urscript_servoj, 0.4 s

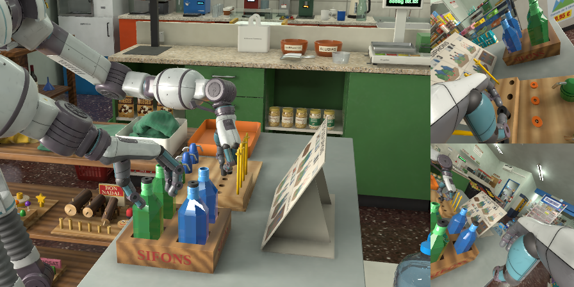R joints 41 105 -64 129 2 -9 83, 481 -446 256, 30 10 -95, 89 32 32, 49, tips 22 23 153, 30 93 154, 6 93 154. L joints 52 37 -50 89 72 -69 -38, 682 145 86, -3 10 -99, -31 95 11, 8, tips 24 -36 133, 26 -76 135, 9 -54 83. Torso joints 554. Camera 538 -1571 743, 6 95 -32, 100 -6 1
servoj([0.7219, 1.8310, -1.1163, 2.2502, 0.0423, -0.1638, 1.4493]) # right
rq_move(149) # right
set_thumb([0.022, 0.023, 0.153]) # right
set_index([0.030, 0.093, 0.154]) # right
set_middle([0.006, 0.093, 0.154]) # right
servoj([0.9125, 0.6461, -0.8642, 1.5460, 1.2509, -1.2114, -0.6712]) # left
rq_move(237) # left
set_thumb([0.024, -0.036, 0.133]) # left
set_index([0.026, -0.076, 0.135]) # left
set_middle([0.009, -0.054, 0.083]) # left
set_torso([0.554])

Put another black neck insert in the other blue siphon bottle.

servoj([0.7215, 1.8314, -1.1147, 2.2499, 0.0432, -0.1634, 1.4491]) # right
servoj([0.9850, 0.6263, -0.8844, 1.6824, 1.2316, -1.3067, -0.4854]) # left
rq_move(255) # left
set_thumb([0.024, -0.042, 0.132]) # left
set_index([0.027, -0.071, 0.133]) # left
set_middle([0.009, -0.055, 0.080]) # left
